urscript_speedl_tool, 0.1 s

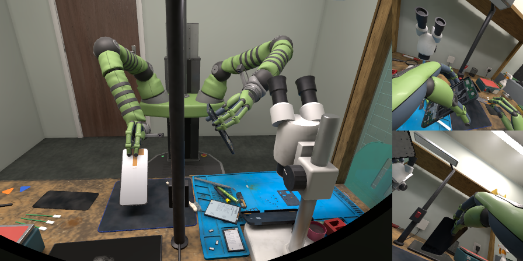R -175 317 557, 9 31 -95, 3 -95 -31, 0, tips 15 35 146, 23 48 143, 5 50 142. L 56 235 622, -82 53 -22, -17 14 98, 79, tips 14 5 146, 23 -89 144, 6 -90 144. Camera 440, 1 39 92, 100 -1 0

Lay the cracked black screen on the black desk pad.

speedl(in_tool([0.002, -0.042, 0.031, -0.09, -0.06, 0.11]), a=5) # right
rq_move(255) # right
set_thumb([0.000, 0.000, 0.000]) # right
set_index([0.000, 0.000, 0.000]) # right
set_middle([0.000, 0.000, 0.000]) # right
speedl(in_tool([0.001, 0.000, 0.001, 0.00, 0.00, 0.00]), a=5) # left
rq_move(116) # left
set_thumb([0.000, 0.000, 0.000]) # left
set_index([0.000, 0.000, 0.000]) # left
set_middle([0.000, 0.000, 0.000]) # left
